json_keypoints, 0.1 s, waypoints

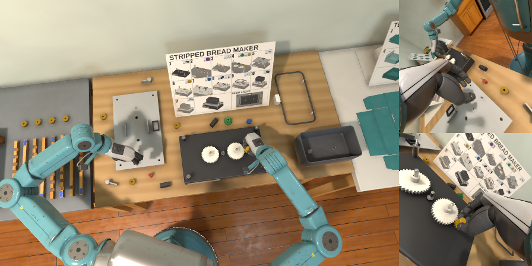R 592 -184 81, 0 4 -100, 89 46 2, 7, tips 15 34 124, 25 56 126, 6 56 124. L 420 241 143, 0 0 -100, -14 99 0, 26, tips 15 -27 124, 24 -67 126, 7 -68 125. Base. Camera 247 -74 1195, 31 8 -95, 25 -97 0
{"right": {"points": [591.8, -189.2, 200.8, 580.1, -190.6, 80.7, 604.4, -178.1, 81.2], "thumb": [14.9, 33.8, 124.3], "index": [25.2, 56.2, 125.8], "middle": [5.8, 56.1, 123.8]}, "left": {"points": [420.0, 241.5, 262.6, 417.2, 264.1, 142.6, 423.5, 218.7, 142.7], "thumb": [15.1, -26.7, 124.5], "index": [23.6, -67.4, 125.7], "middle": [6.7, -67.5, 125.4]}, "base": [0.0, 0.0, 0.000]}

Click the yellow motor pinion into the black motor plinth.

{"right": {"points": [593.3, -188.9, 188.1, 583.2, -189.9, 68.1, 601.0, -181.0, 68.2], "thumb": [18.3, 60.1, 113.7], "index": [21.0, 41.5, 120.0], "middle": [5.6, 46.2, 119.1]}, "left": {"points": [422.0, 240.5, 262.7, 419.5, 263.7, 142.8, 425.9, 218.6, 142.6], "thumb": [15.2, -26.5, 124.5], "index": [23.5, -67.4, 125.7], "middle": [6.7, -67.8, 125.3]}, "base": [0.0, 0.4, -0.001]}
